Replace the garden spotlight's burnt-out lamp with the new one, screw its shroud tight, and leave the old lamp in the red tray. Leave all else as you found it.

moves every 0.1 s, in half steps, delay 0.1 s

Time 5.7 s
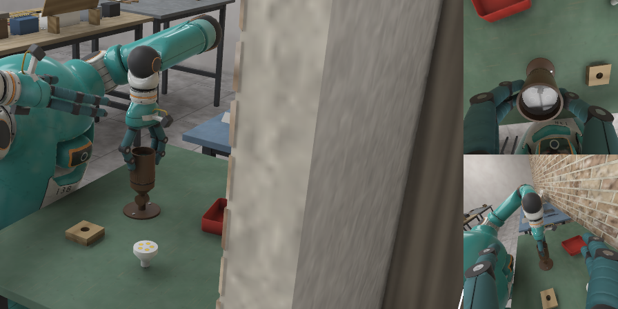C523 R433592535557524578578513439126t500425646i512574647m488574647e378647474 L461645580500600500455500411049t500534645i512467646m488467646e489581649

L500500500498386499500e482466505
L500500500500386500500
L500500500500386500500
L500500500500388500500e477464503
L500500500500388500500
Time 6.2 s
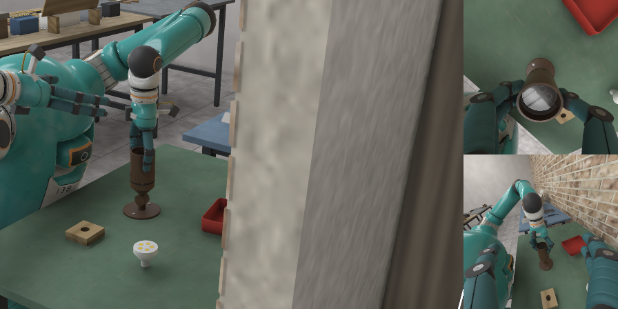C523 R433592535557525578578513439126t500425646i512574647m488574647e378647474 L461645580500600500555500416049t500534645i512467646m488467646e484572649

L500500500500386500500
L500500500498386499500e488484501
L500500500498386499500e493492501
L501500498500386500500e498498499
L501500498500390500500e499500497
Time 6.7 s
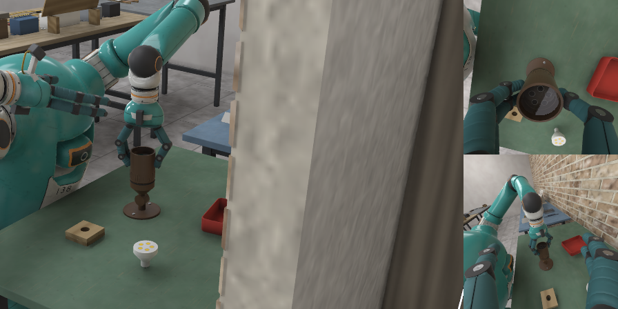C523 R433592535557525578578513439126t500425646i512574647m488574647e378647474 L461644580500600500600500506049t500534645i512467646m488467646e481568650

L501500498500406500500e500500500
L501500498500428500500
L501500498501458498500
hold
hold
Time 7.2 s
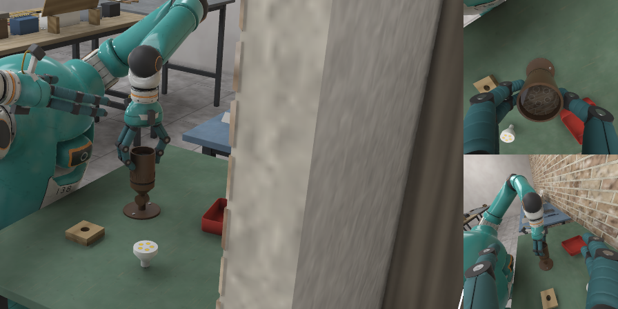C523 R433592535557524578578513439126t500425646i512574647m488574647e378647474 L461644580500600500582500557049t500534645i512467646m488467646e480567650

hold
L501500498500504500500t500485497i500512498m500512498
L501500498500506500500t500501500i500501500m500501500
L501500498500512500500t500501500i500499500m500499500
L501500498500524500500t500502500i500497500m500497500
L502500501500558500500t500502500i500496500m500496500
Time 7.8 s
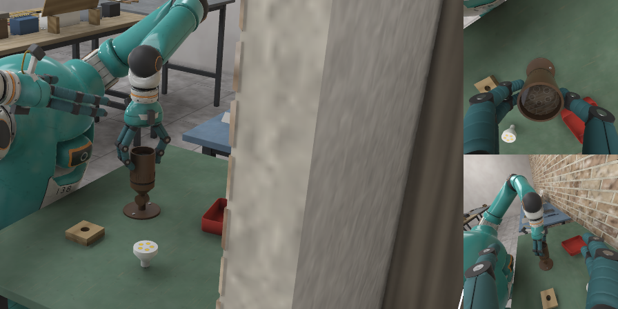C523 R433592535557524578578513439126t500425646i512574647m488574647e378647474 L461644580500600500586500552053t500536645i512466647m488466647e480568650

L500500500500592500500t500503500i500495500m500496500
L500502500500610500500t500503500i500497500
L500502500500612500500m500498500
L500500500500612500500
L498500499500614500500e517528497
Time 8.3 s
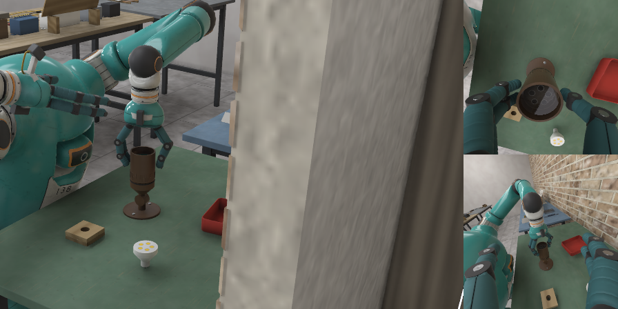C523 R433592535557524578578513439126t500425646i512574647m488574647e378647474 L461644580500600500595500467061t500540645i512461647m488462647e487577650

L498500499500614500500
L500500500500614500500
L500500500500612500500
L500500500500612500500e512526497
L498500499500614500500
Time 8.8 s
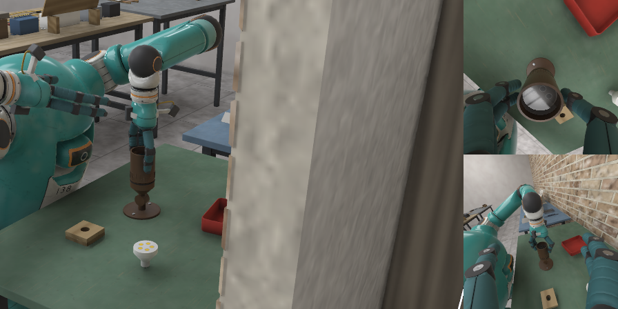C523 R433592535557525578578513439126t500425646i512574647m488574647e378647474 L461644580500600500519500402061t500540645i512461647m488461647e491585648

L498500499500614500500
L500502500500612500500
L500502500500612500500e509526495
L500500500500614500500
L500498500500614500500
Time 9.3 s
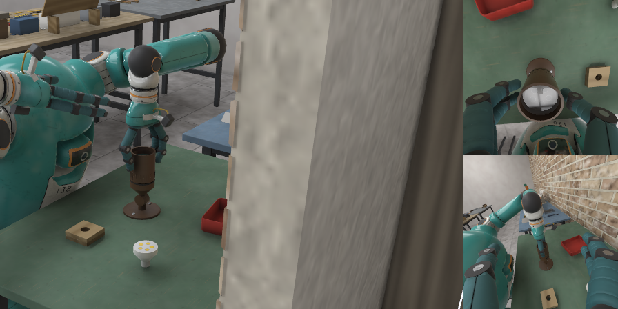C523 R433592535557525578578513439126t500425646i512574647m488574647e378647474 L461645580500600500425500434061t500540645i512461647m488461647e493592647

L500500500500612500500
L500502500500612500500e504522491
L500500500500614500500
L500498500500614500500
L500500500500612500500e503516493
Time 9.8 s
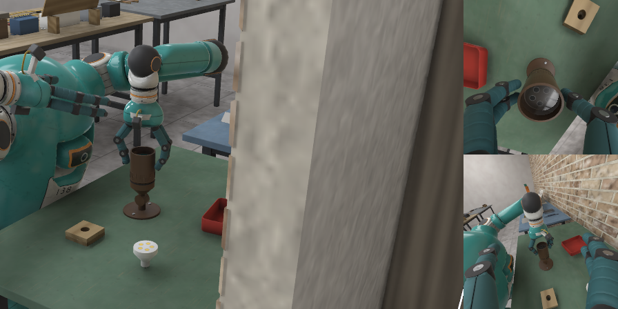C523 R433592535557524578578513439126t500425646i512574647m488574647e378647474 L461644580500600500405500533061t500540645i512461647m488461647e495600645

L500502500500606500500e496494498
L500500500500574500500
L500500500500538500500
L500500500500514500500
hold
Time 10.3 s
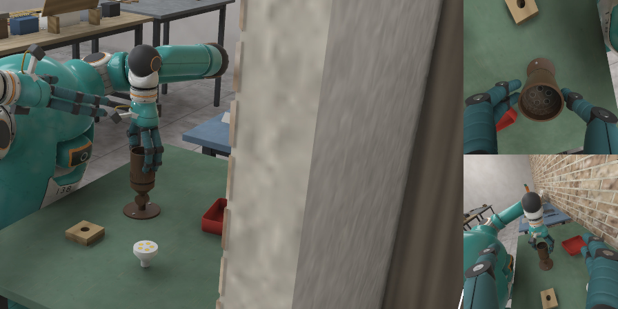C523 R433592535557524578578513439126t500425646i512574647m488574647e378647474 L461644580500600500446500584061t500540645i512461647m488461647e495600645

hold
L500500500500498500500t500496500i500504500m500504500
L500500500500496500500t500495500i500505500m500505500
L500500500500494500500t500495500i500505500m500505500
L500500500500494500500t500501500i500505500m500505500
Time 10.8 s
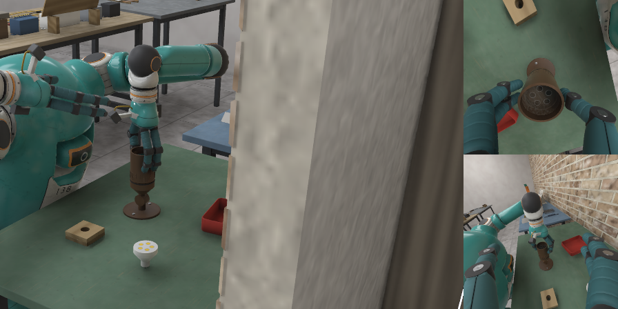C523 R433592535557524578578513439126t500425646i512574647m488574647e378647474 L461644580500600500445500583054t500537645i512465647m488465647e495600645

L501500498500492500500t500501500i500505500m500505500
L501500498500488500500t500499500i500501500m500501500
L500500500500474500500t500489499i500505499m500505499
L499500502500456500500t500480496i500510498m500511498
L499500502500428500500t500476494i500515496m500516496e494474508
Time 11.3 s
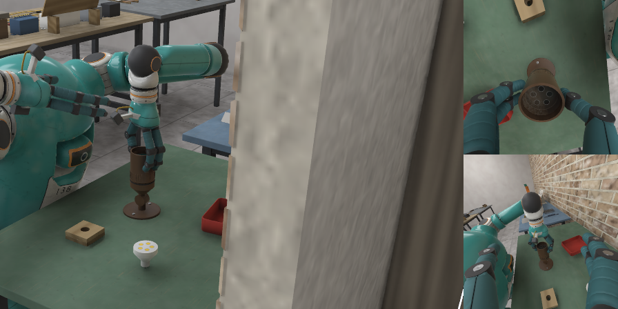C523 R433592535557524578578513439126t500425646i512574647m488574647e378647474 L461644580500600500429500570050t500535645i512468647m488467647e495599645

L500500500500402500500i500516496m500517496
L502500501500390500500t500477494i500518496m500519496
L502500501500386500500
L500500500500386500500
L500500500500388500500i500517496e490470507
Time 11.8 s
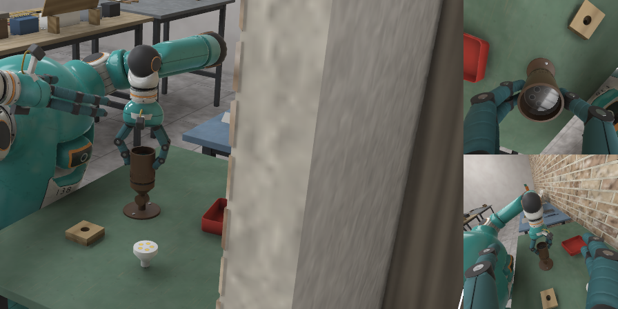C523 R433592535557524578578513439126t500425646i512574647m488574647e378647474 L461644580500600500402500480049t500534645i512469646m488468646e493591647

L500500500500388500500
L499500502500386500500
L499500502500386500500e488468508
L499500502500386500500
L500500500498386499500
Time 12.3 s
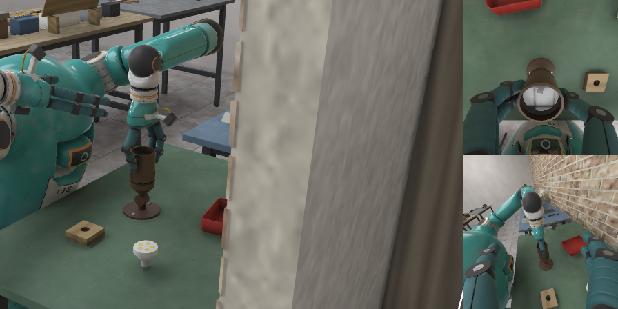C523 R433592535557524578578513439126t500425646i512574647m488574647e378647474 L461644580500600500468500405049t500534645i512469646m488468647e490583649

L500500500500388500500
L500500500500388500500e482466505
L500500500500386500500
L500500500498386499500
L500500500500386500500
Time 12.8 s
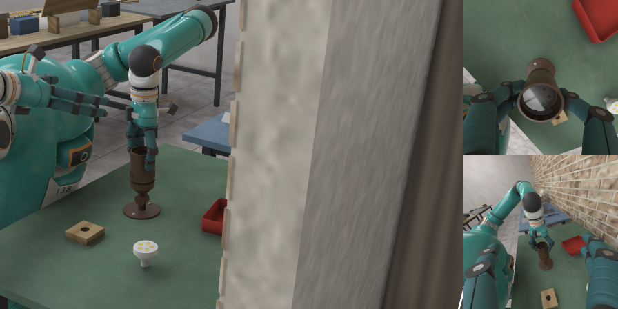C523 R433592535557524578578513439126t500425646i512574647m488574647e378647474 L461644580500600500566500425049t500534645i512469646m488468646e486575650

L500500500500388500500e476464500
L500500500500388500500
L500500500500386500500e482476501
L500500500500386500500e489486500
L500500500501386498500
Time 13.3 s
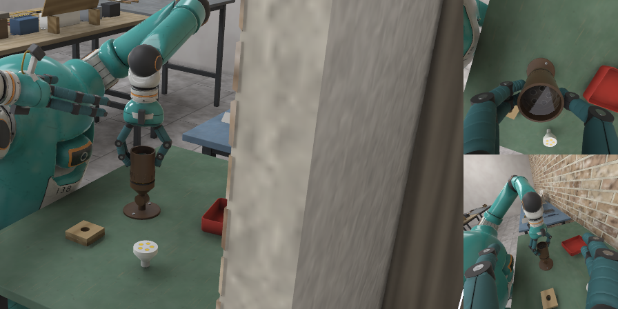C523 R433592535557524578578513439126t500425646i512574647m488574647e378647474 L461644580499600500598501519049t500534645i512468646m488468647e481568650

L500500500501392498500
L502500501500418500500
L502500501500450500500
L502502501500476500500
hold
